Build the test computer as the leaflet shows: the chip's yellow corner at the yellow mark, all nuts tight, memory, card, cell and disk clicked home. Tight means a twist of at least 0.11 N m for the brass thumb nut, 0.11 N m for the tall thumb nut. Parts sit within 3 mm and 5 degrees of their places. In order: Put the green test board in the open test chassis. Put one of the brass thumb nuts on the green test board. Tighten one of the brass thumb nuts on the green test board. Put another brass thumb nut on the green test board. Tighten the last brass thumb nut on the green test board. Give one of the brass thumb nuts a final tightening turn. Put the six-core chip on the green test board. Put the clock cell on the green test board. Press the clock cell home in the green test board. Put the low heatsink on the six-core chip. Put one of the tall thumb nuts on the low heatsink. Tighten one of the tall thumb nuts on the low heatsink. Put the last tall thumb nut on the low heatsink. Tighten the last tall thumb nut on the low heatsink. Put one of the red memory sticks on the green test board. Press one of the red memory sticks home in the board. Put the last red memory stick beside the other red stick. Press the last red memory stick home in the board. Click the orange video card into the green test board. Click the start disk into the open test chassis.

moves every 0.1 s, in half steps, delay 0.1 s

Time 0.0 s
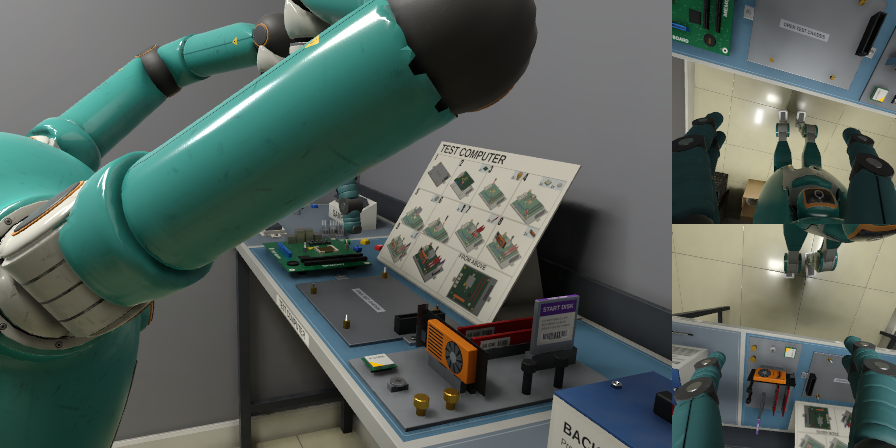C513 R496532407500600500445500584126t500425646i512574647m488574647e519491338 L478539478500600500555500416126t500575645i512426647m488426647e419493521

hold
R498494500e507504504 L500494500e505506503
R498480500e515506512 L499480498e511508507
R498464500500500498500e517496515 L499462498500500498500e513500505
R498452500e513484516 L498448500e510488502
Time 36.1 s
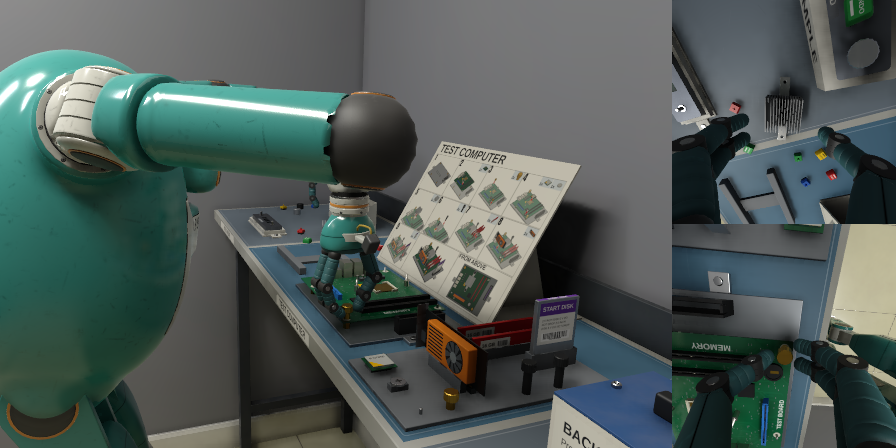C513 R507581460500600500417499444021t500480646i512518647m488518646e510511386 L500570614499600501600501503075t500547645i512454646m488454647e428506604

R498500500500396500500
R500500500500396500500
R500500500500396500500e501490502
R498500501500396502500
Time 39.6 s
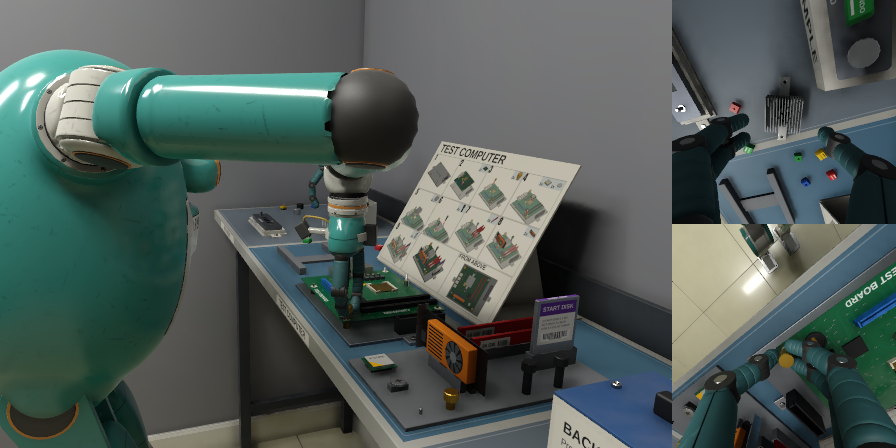C513 R506581459499600500533501595007t500487646i512509647m488514647e510506386 L500570614499600501600501503075t500547645i512454646m488454647e428507603

R498498500500606498500e500500500
R498500500500608498500
R500500500500610500500t500510496i500493497
R500500500500608500500t500511496i500492497m500489496
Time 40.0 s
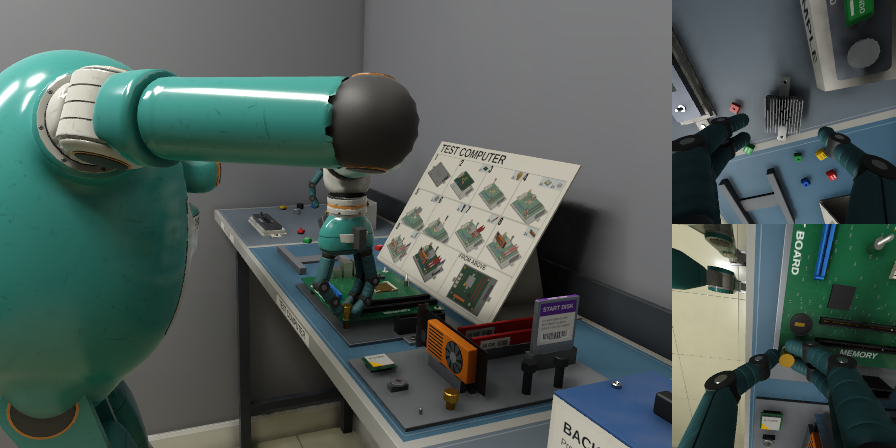C513 R506581460500600500591500542007t500487645i512509647m488514647e510507386 L500570614499600501600501503075t500547645i512454646m488454647e428507604

R498500500500608498500t500512494i500491496m500488495e500500502
R498498500500606500500t500513494i500490496
R498500500500608500500
R498500500500608500500t500512495
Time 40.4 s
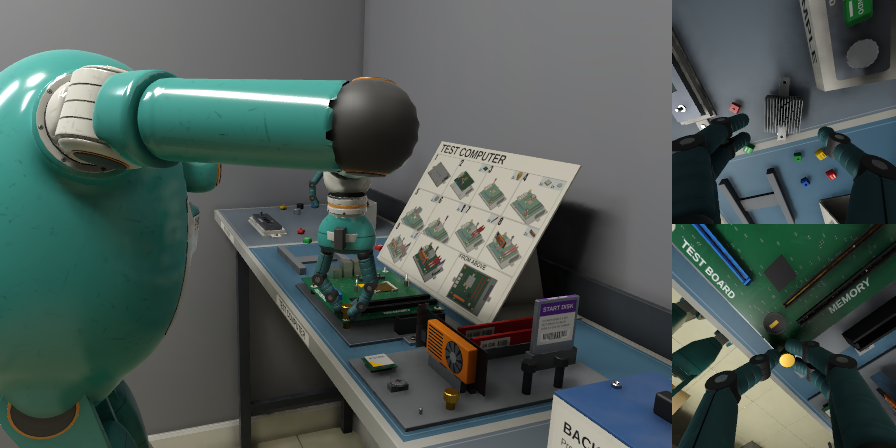C513 R506581460500600500593501462007t500488645i512509647m488514647e510508387 L500570614499600501600501503075t500547645i512454646m488454647e428506603

R498498500500608500500
R499498498500608500500e500500500
R496500499500608500500
R496498499500608500500
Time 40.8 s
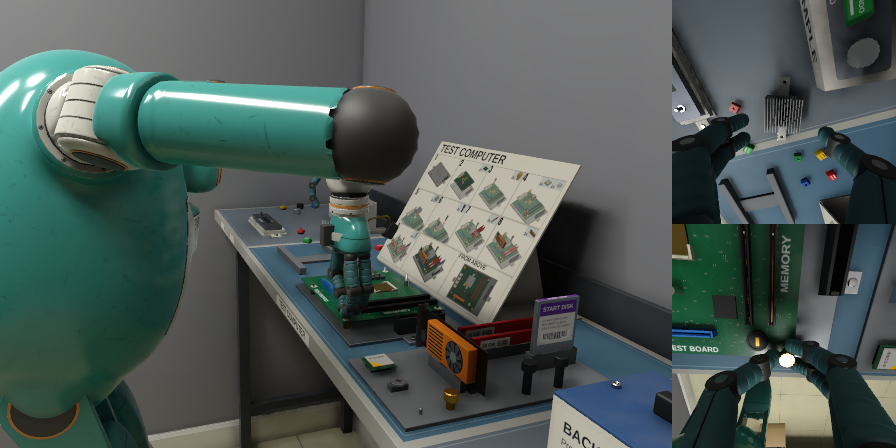C513 R507581460500600500535500406007t500488645i512509647m488514647e510510386 L500570614499600501600501503075t500547645i512454646m488454647e428507603

R496498499500608500500
R496500499500606500500e500500500
R496498499500608500500
R496498499500608500500
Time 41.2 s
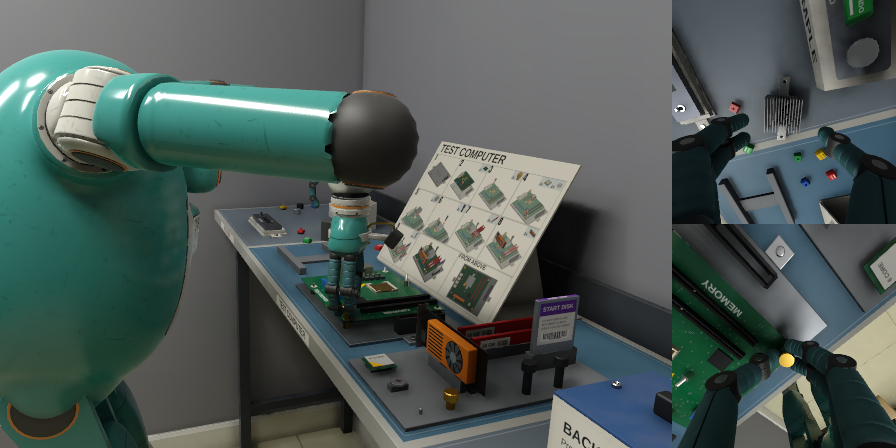C513 R507581460500600500455500411006t500488646i512509647m488513647e510511386 L500570614499600501600501503075t500547645i512454646m488454647e428506604

R496500501500608500500
R494498500500608500500
R496498501500608500500e498502500
R496498501500608500500
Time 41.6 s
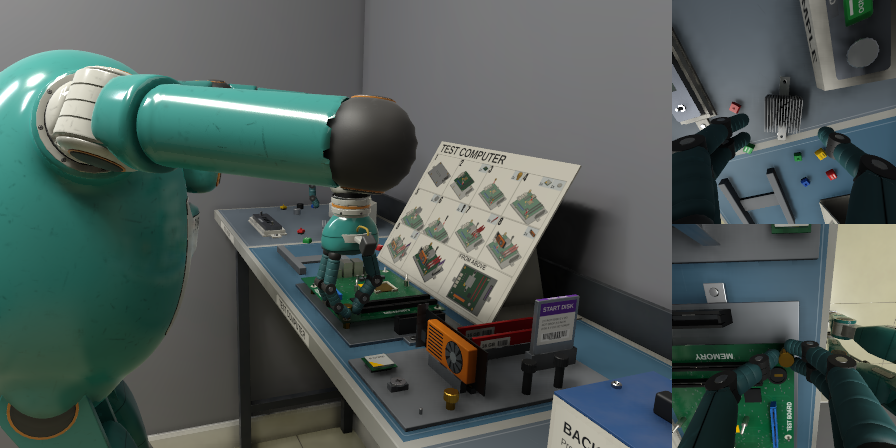C513 R507581459500600499404499472006t500487646i512508647m488513646e510512386 L500570614499600501600501503075t500547645i512454646m488454647e428506604

R496498501500608498500
R496498501500608498500
R496498501502608499500e500502498
R496498501502608499500
